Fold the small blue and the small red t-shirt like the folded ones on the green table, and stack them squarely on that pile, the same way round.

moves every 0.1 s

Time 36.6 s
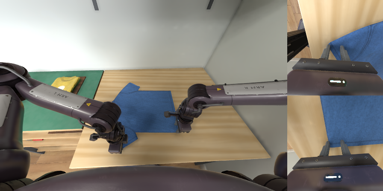C550 R550641304500600500501500600035e612537284 L471641281500600500501500600033e405545298 E500550

R500506500500500500497 L500506499
R500504500500500500496e501507501 L500504499
R501504499500500500509
hold
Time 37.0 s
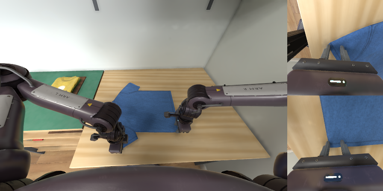C550 R550642304500600501501499600032e612539284 L471642282500600501501499600033e405546299 E500550

hold
hold
R500504499
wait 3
R500503499499500500493 L500503499500500500494
R500502499499500500490 L500502500500500500490
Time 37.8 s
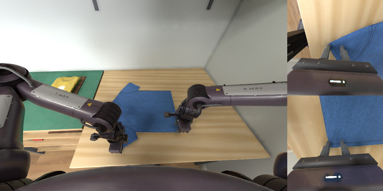C550 R550641304500600500501500600034e612539284 L471641282500600500501500600033e405546298 E500550

R500502500
R500502501 L500502501500500500490
R500502501500500500490 L500502502500500500490
R500502501500500500490 L500502502500500500490
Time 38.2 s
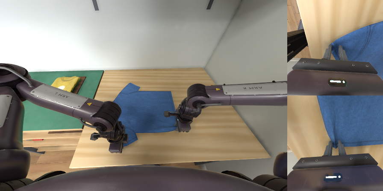C550 R550641305500600500501500600018e612539284 L471641282500600500501500600023e405545298 E500550

R500502501499500500494 L500502503
R500502501499500500493 L499502503501499500490
R500502501500500500494 L499502502500499500493
R500502501 L499502502500500500493
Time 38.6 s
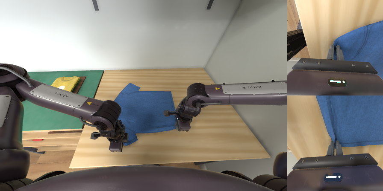C550 R550641306500600500501500600005e612539285 L471641283500600500500500600006e404545298 E500550

R500502503 L500502504
R500502504 L500502505
R500502503
R500502501500500500490
